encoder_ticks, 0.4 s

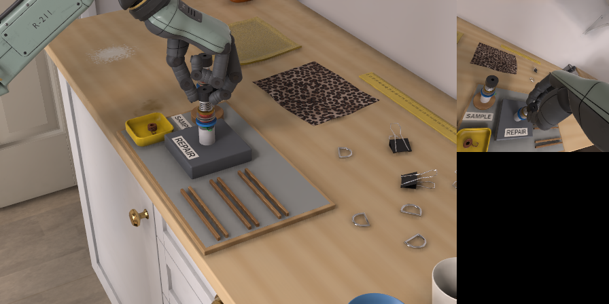R joints -5 1 125 -10 -90 14, 548 24 1029, 0 0 -100, 98 -21 0, 12, tips 15 40 147, 31 70 149, 8 73 150, -13 49 72. Torso joints 781. Camera 369 -949 1582, 18 81 -56, 97 -23 -2
1992,2061,3468,1933,1020,2208,12,15,40,147,31,70,149,8,73,150,-13,49,72,781

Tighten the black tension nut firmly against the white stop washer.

1888,2104,3418,1702,902,2542,0,26,76,131,27,54,143,7,53,140,-14,50,68,781
